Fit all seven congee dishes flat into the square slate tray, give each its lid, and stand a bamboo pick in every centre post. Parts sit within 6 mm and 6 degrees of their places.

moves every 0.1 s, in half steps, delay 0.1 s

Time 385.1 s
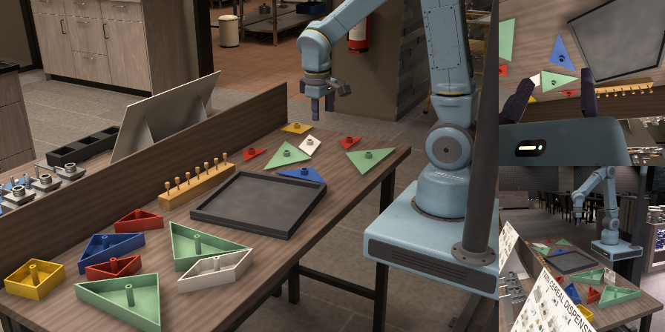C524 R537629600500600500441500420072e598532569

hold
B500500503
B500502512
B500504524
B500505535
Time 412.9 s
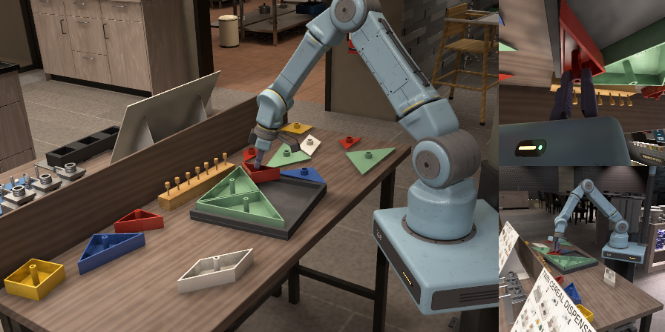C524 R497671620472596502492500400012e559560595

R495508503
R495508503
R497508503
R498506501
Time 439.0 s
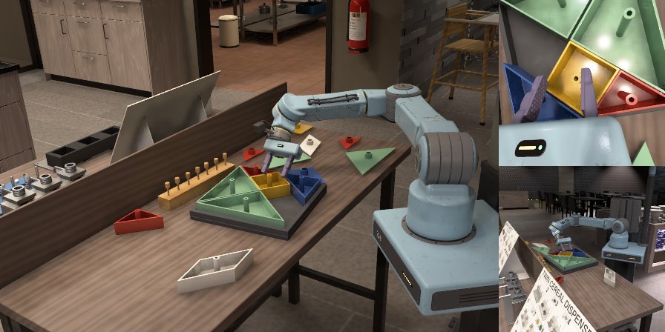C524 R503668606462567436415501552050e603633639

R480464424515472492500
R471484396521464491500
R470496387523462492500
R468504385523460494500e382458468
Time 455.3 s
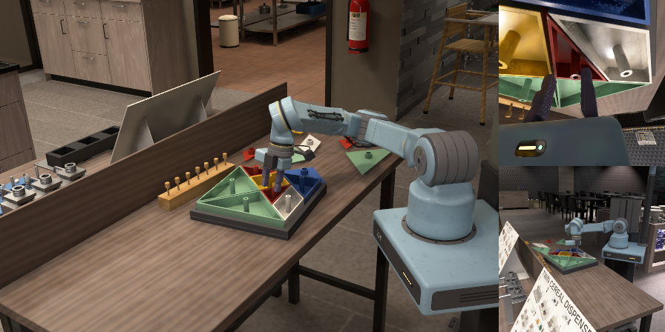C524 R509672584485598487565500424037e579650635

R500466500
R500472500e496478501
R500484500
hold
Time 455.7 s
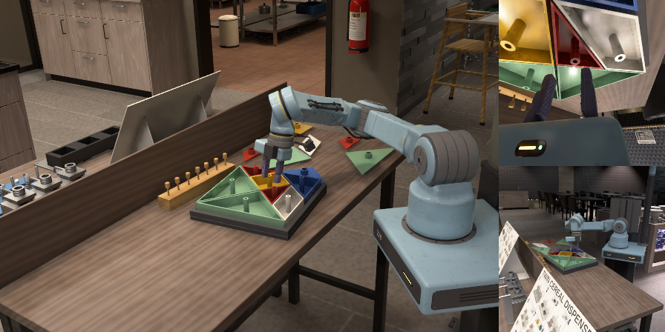C524 R509665584485598487565500424037e579643636

hold
B500500499
B500499494
B498498484
B496496472
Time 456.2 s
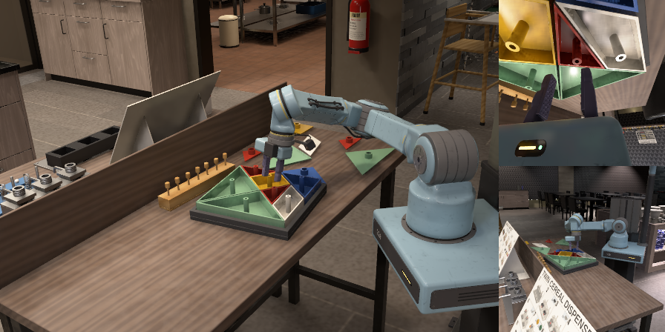C524 R509665586485598487564500423037e579643636

B496494460
B495493450
B494492442
B493491434
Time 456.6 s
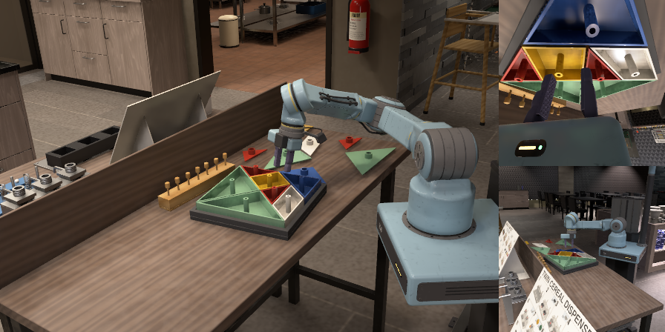C524 R519665602483598489553500415037e592643642

B493490429
B494488426
B494488425
B494488425
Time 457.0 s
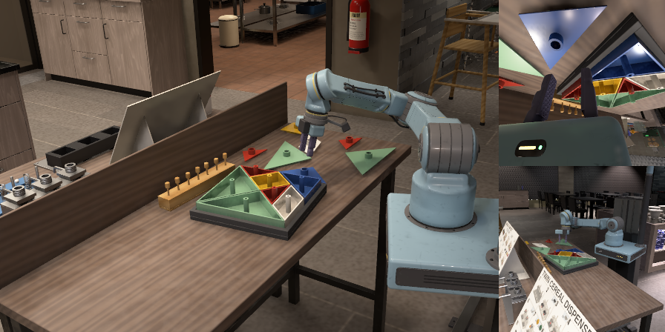C524 R538665628481598493533500406037e617643650

B496488427
B497488430
B497489437
B498490445
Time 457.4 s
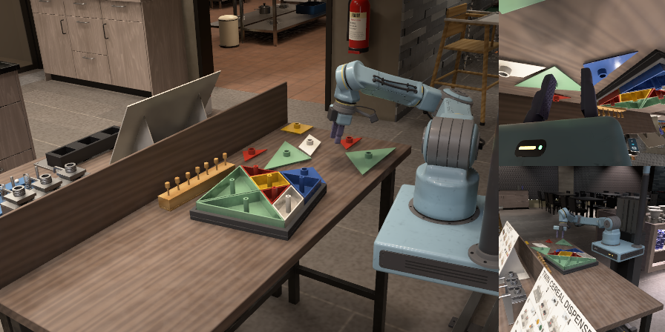C524 R561665649480598497511500401037e644643653

B500492453
R500500500 B500494463
B499496474
B499497486
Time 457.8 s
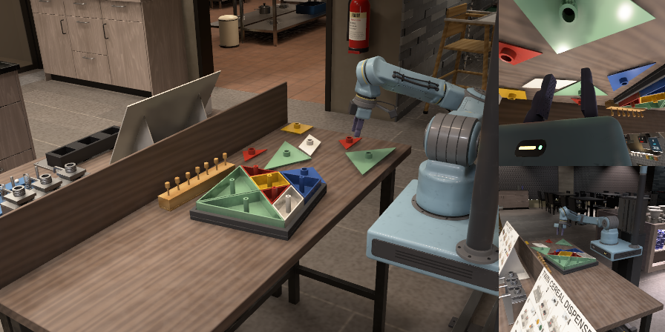C524 R577665659480598500498500400037e661643652

hold
hold
hold
hold
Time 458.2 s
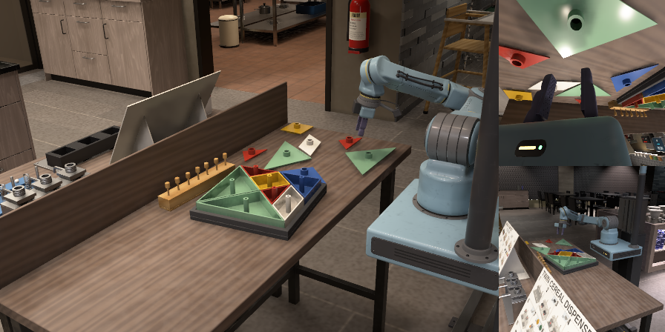C524 R578665660480598501496500400037e664643651

hold
R510508495499494487523
R520518489501488473500
R527538485503482461500
R532556482502480457500e475462514
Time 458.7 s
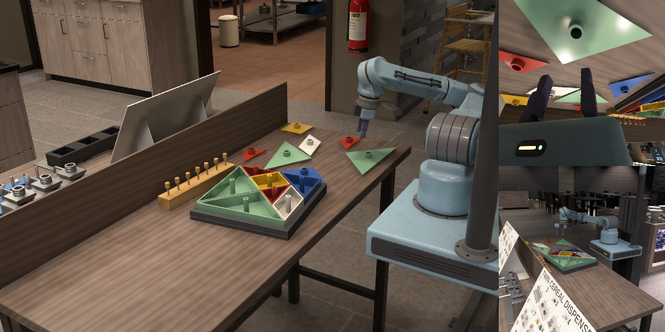C524 R581667659489599500501500400048e664638652

R527554485504484464500e477478514
R520540489503488474500
R510520495
R502506499501498496500
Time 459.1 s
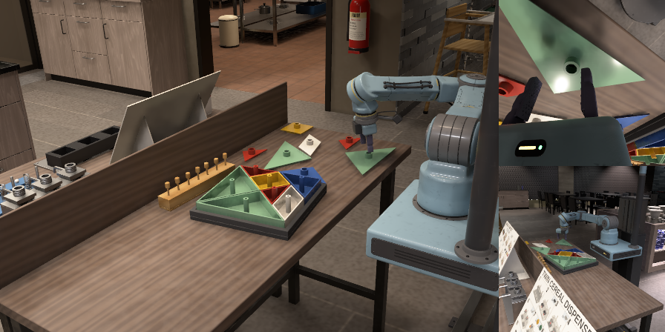C524 R586678656516599502513500401060e659632655

hold
hold
hold
R498518506500500500460
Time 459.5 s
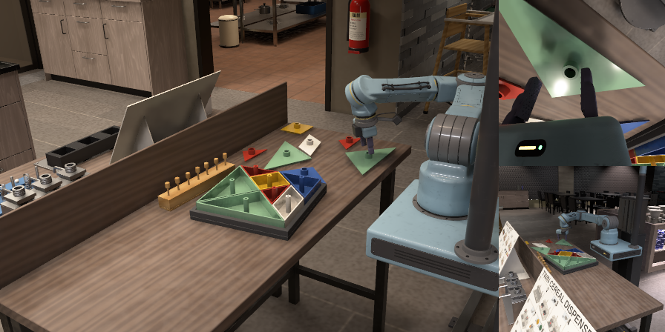C524 R587679655518598502514500401060e659632655

R499532510500500500460
R500524508500500500460e502534499
R499508504500500500460e500516500
R500502500500500500468
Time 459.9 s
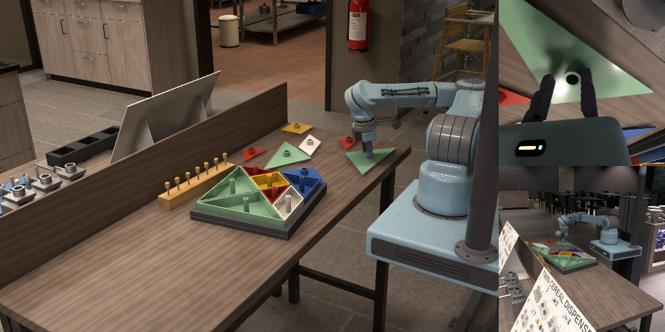C524 R587683657518598502514500401032e658637655

R500500500
R500498500
R499494498
R492476491500504500500
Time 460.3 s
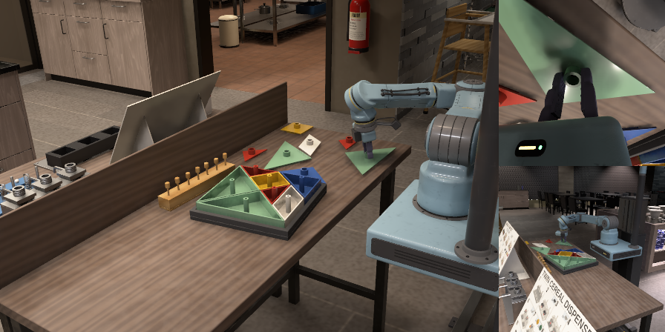C524 R587683657518598502514500401023e658637655

R482460484500508500500
R458452465500516500500e458440517
R437452445500526500500e431432522
R424458431500532500500e413426521
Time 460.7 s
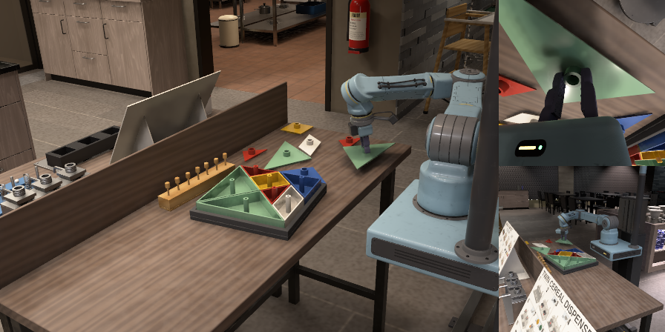C524 R582676653518598501507500400023e653627657

R418466423500534500500e401432518
R414472421500534500500e394442513
R412478421500536500500e390448506
R412480423499536502500e390452498
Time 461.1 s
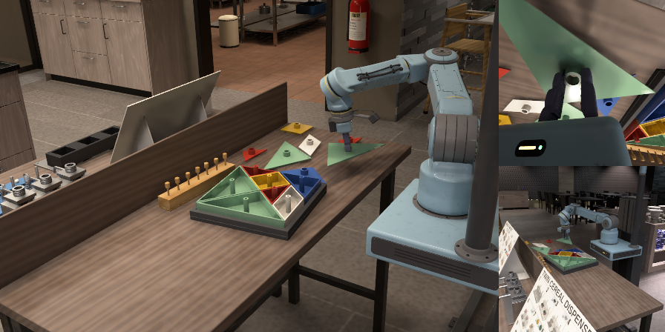C524 R564668637518598497482500402023e632612661

R412482421498536501500e390458492
R412484421498536499500e388464485
R410486420500536500500e388468478
R410488420500536500500e390470471
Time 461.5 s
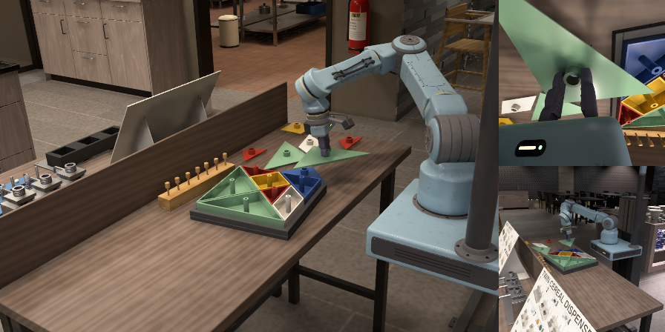C524 R544664620516598492455500411023e607603660

R412490421500536500500e393474465
R410492420499536502500e396476458
R408494420499536502500e399480452
R410496420500536500500e404484450
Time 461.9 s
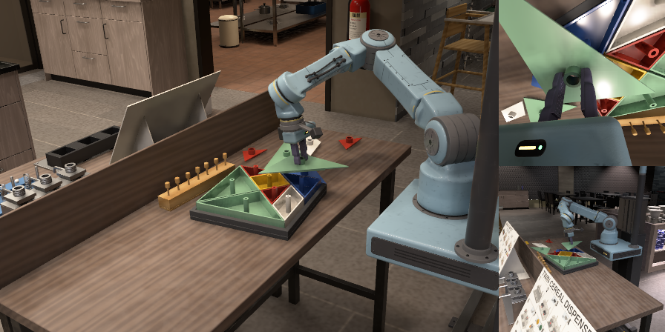C524 R524662603514598488432501426022e583596653

R410498420500536500500e406488444
R410500420499536502500e409492439
R412504423499536502500e414496436
R420508431500532500500e424502439
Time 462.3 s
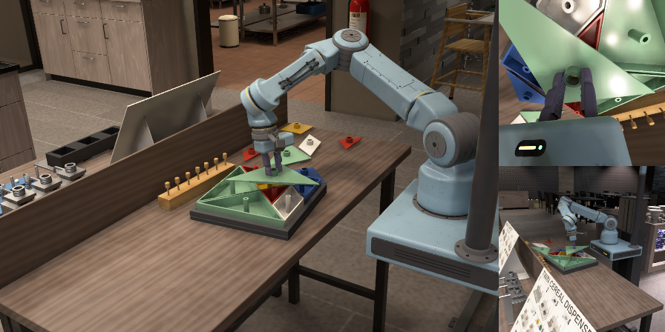C524 R503662585510598485415500448022e562594641

R432512441500528500500e437504445
R450518457500520500500e453510460
R468520474499512502500e471514477
R486514492499506502500e488510492
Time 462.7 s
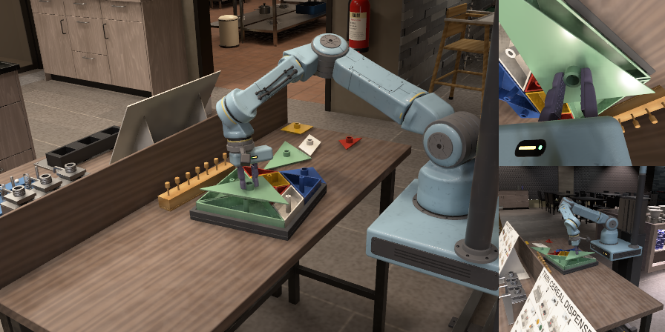C524 R488664572507598484406501467023e547594629

R498504499500502500500e496504499
hold
hold
hold
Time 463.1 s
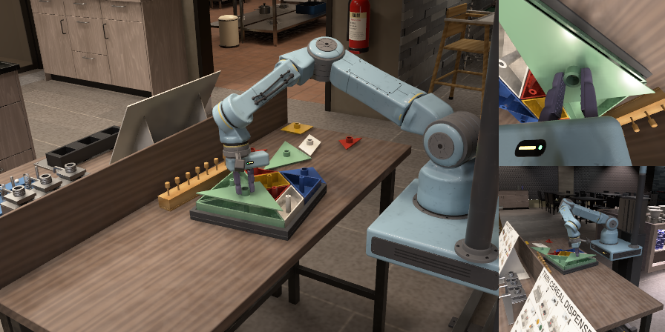C524 R486666571506598483405500470023e545596628

hold
R499502502
R499506502
R501510502
R502510501
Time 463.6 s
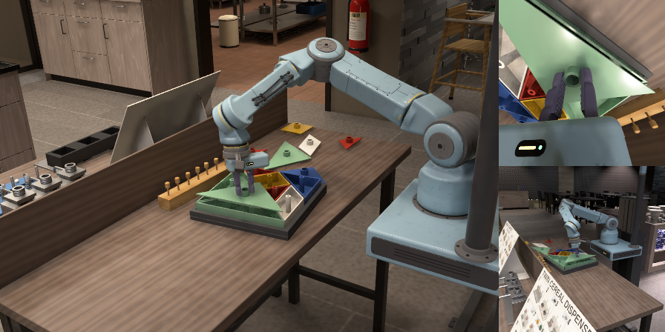C524 R486667571506598483405500470022e545596628

R500510500
R500510500
R500500500
hold
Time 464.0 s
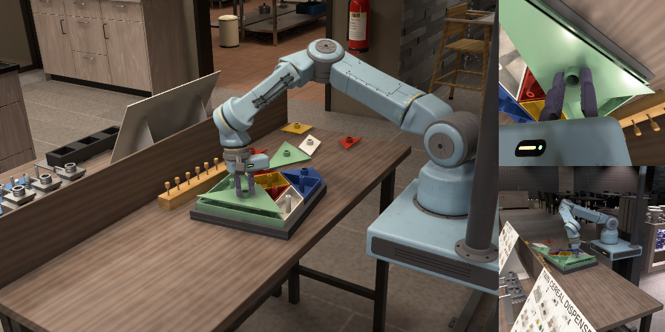C524 R486669571506598483405500470023e545597628

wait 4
R501498498
R501496498499498498500
hold
R498504499
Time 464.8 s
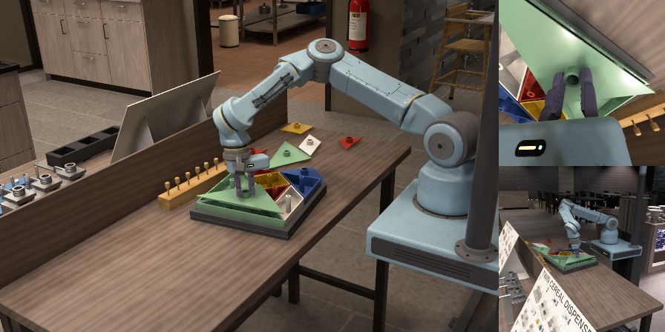C524 R486668571506598483405501469022e545597628

R500508500
R500510500
R500510500
R500512500
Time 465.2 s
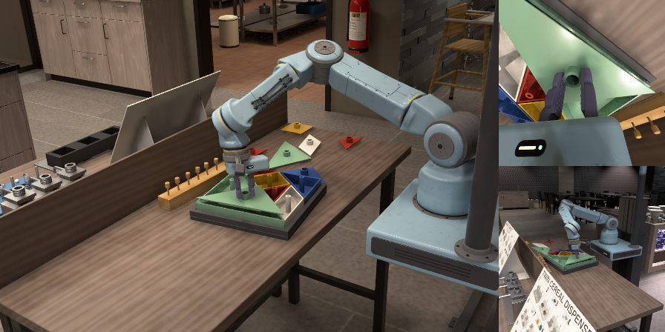C524 R486670571507598483405501469022e544598628

R500510500
R500508500
R500508500
hold
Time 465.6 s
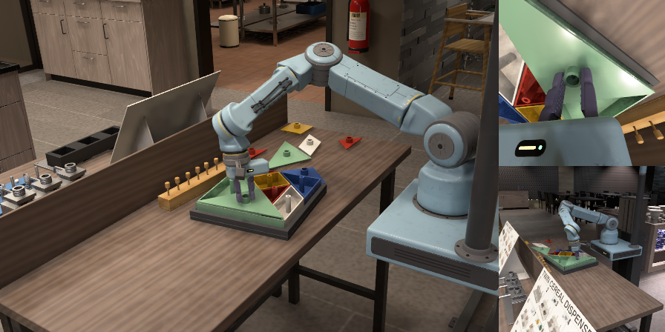C524 R486672571507598483405501469023e544600628

R500502500501500498500
R500500500
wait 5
R500500500501500498538
R500498500
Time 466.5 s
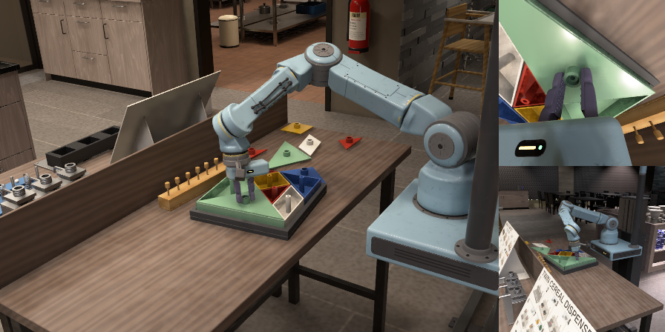C524 R486673571506598483405501469023e544600628

hold
R500496500
R498496499
R498490499
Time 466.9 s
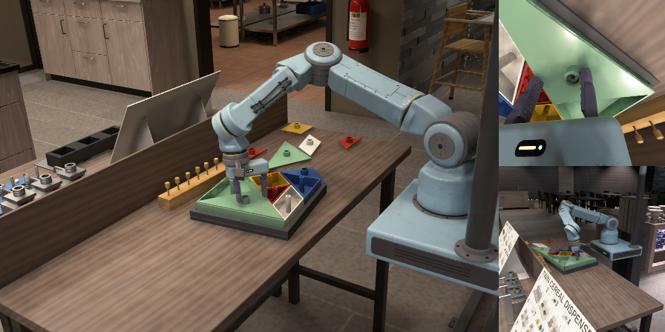C524 R486672571507598483405502469061e544599628

R498474499
R502456507
R511460541501498502500
R523472579503498503500
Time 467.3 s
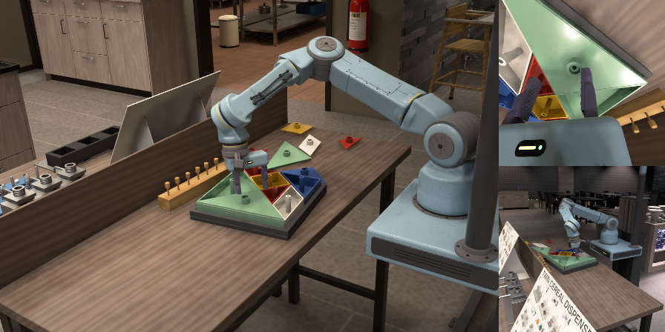C524 R486665573507598484405501469061e545595627

R531490604504498501500e561498557
R535502610506496502500
R535512612506496502500
R534514614506496502500
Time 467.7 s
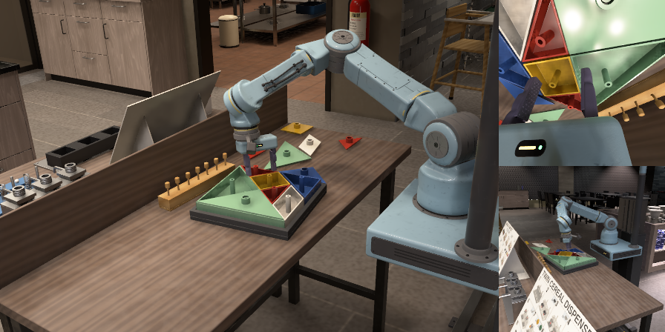C524 R494664595505599487406501466061e558593638

R534518614506496502500e563520549
R534520614506496502500e563526547
R533520611506496502500e561524540
R535522612506496502500e562526538
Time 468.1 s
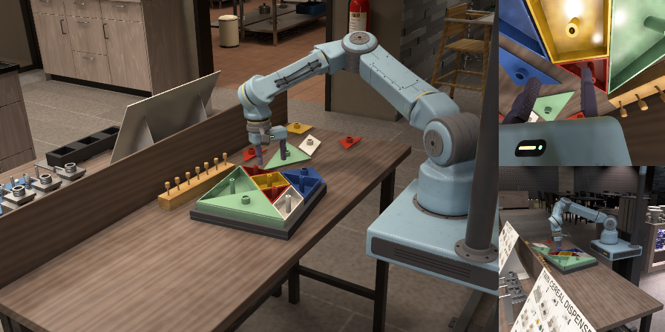C524 R502668620505600491407501463061e573597649

R535522610506496502500e559530535
R533522611507496504500
R533524611507496504500
R533526609506498502500e547536524
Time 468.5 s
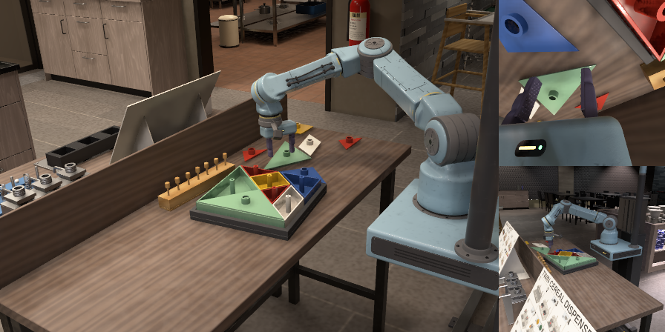C524 R510672645503600496408501460061e586603656

R530526598504498501500
R526522584504496501500
R519518564504498501500
R511514541504500501500
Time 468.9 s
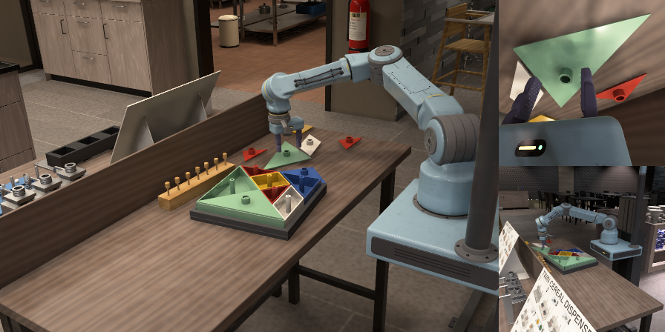C524 R517678665502600499409501458061e595611660

R505508520
hold
hold
hold
R503516503499500502460
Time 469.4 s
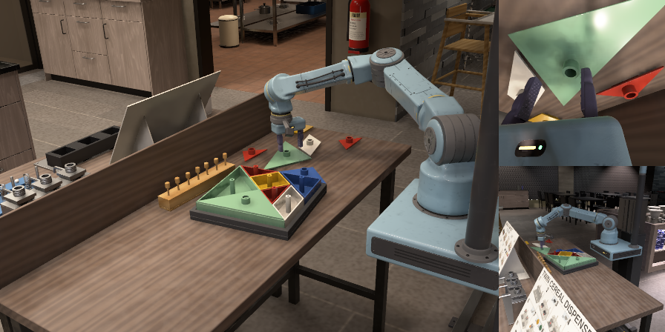C524 R518679669501600500409501458061e597612661

R507530506499498502460e510530507
R507526504500498500460
R502510501502500501460
R500500500502500501467
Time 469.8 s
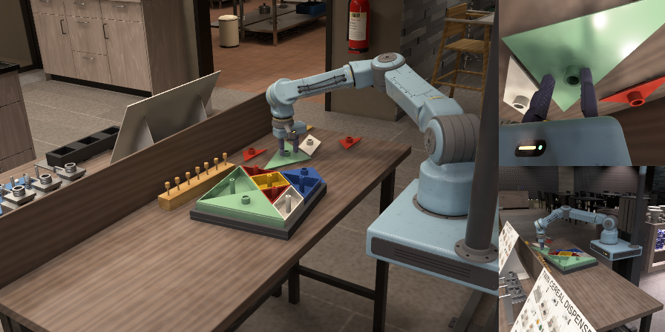C524 R519684670501600500410501457032e598617662

R500498500500500500500
R500496500
R500492500
R497472495
